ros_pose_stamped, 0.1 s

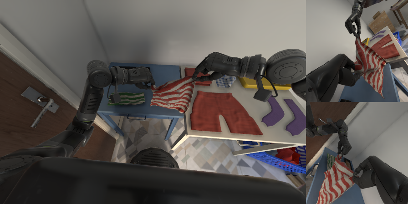R 400 -140 1082, 30 38 -88, 33 82 47, 0, tips 15 38 124, 19 52 125, 7 45 62, -11 43 55, -22 42 51. L 399 46 1005, 25 -33 -91, -37 83 -40, 0, tips 14 -44 122, 17 -53 124, 7 -45 62, -10 -43 56, -22 -42 51. Base. Head 5 55. Camera 81 5 1373, 54 5 -84, 9 -100 0
right_pose: {position: {x: 0.4004, y: -0.1396, z: 1.0821}, orientation: {x: 0.198, y: 0.948, z: 0.223, w: 0.111}}
right_gripper: {position: 0.0000}
right_thumb: {thumb_x: 0.0152, thumb_y: 0.0383, thumb_z: 0.1238}
right_index: {index_x: 0.0190, index_y: 0.0519, index_z: 0.1245}
right_middle: {middle_x: 0.0067, middle_y: 0.0451, middle_z: 0.0624}
right_ring: {ring_x: -0.0105, ring_y: 0.0435, ring_z: 0.0552}
right_little: {little_x: -0.0221, little_y: 0.0418, little_z: 0.0507}
left_pose: {position: {x: 0.3989, y: 0.0462, z: 1.0054}, orientation: {x: -0.214, y: 0.954, z: -0.193, w: 0.086}}
left_gripper: {position: 0.0000}
left_thumb: {thumb_x: 0.0136, thumb_y: -0.0438, thumb_z: 0.1216}
left_index: {index_x: 0.0170, index_y: -0.0530, index_z: 0.1239}
left_middle: {middle_x: 0.0065, middle_y: -0.0451, middle_z: 0.0624}
left_ring: {ring_x: -0.0097, ring_y: -0.0430, ring_z: 0.0558}
left_little: {little_x: -0.0217, little_y: -0.0416, little_z: 0.0508}
base: {forward: 0.0000, left: 0.0000, turn_left: 0.000}
head: {pan: 0.087, tilt: 0.958}

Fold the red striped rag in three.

right_pose: {position: {x: 0.4003, y: -0.1396, z: 1.0821}, orientation: {x: 0.198, y: 0.948, z: 0.223, w: 0.111}}
right_thumb: {thumb_x: 0.0169, thumb_y: 0.0543, thumb_z: 0.1178}
right_index: {index_x: 0.0194, index_y: 0.0393, index_z: 0.1193}
right_middle: {middle_x: 0.0060, middle_y: 0.0451, middle_z: 0.0621}
right_ring: {ring_x: -0.0107, ring_y: 0.0437, ring_z: 0.0550}
right_little: {little_x: -0.0222, little_y: 0.0416, little_z: 0.0512}
left_pose: {position: {x: 0.3989, y: 0.0462, z: 1.0055}, orientation: {x: -0.214, y: 0.954, z: -0.193, w: 0.086}}
left_thumb: {thumb_x: 0.0196, thumb_y: -0.0704, thumb_z: 0.1070}
left_index: {index_x: 0.0228, index_y: -0.0241, index_z: 0.1070}
left_middle: {middle_x: 0.0064, middle_y: -0.0448, middle_z: 0.0631}
left_ring: {ring_x: -0.0102, ring_y: -0.0426, ring_z: 0.0560}
left_little: {little_x: -0.0212, little_y: -0.0411, little_z: 0.0511}
